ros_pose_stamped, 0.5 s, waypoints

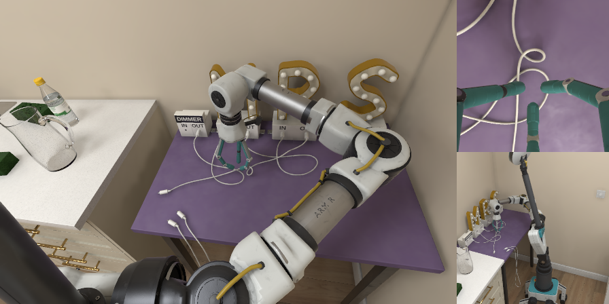R 535 -214 70, 1 2 -100, -98 21 -1, 22, tips 0 -18 200, 15 9 200, -15 9 200. Base. Camera 6 -276 696, 68 11 -72, 2 -99 -13
pose: {position: {x: 0.5352, y: -0.2142, z: 0.0700}, orientation: {x: -0.629, y: 0.778, z: 0.002, w: 0.011}}
gripper: {position: 0.0225}
thumb: {thumb_x: 0.0000, thumb_y: -0.0177, thumb_z: 0.1998}
index: {index_x: 0.0155, index_y: 0.0088, index_z: 0.1996}
middle: {middle_x: -0.0150, middle_y: 0.0089, middle_z: 0.1997}
base: {forward: 0.0000, left: 0.0000, turn_left: 0.000}

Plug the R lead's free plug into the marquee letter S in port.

pose: {position: {x: 0.4812, y: -0.0333, z: 0.0681}, orientation: {x: -0.838, y: 0.546, z: 0.002, w: 0.005}}
index: {index_x: 0.0156, index_y: 0.0088, index_z: 0.1995}
middle: {middle_x: -0.0154, middle_y: 0.0088, middle_z: 0.1999}
base: {forward: 0.0000, left: 0.0001, turn_left: 0.000}
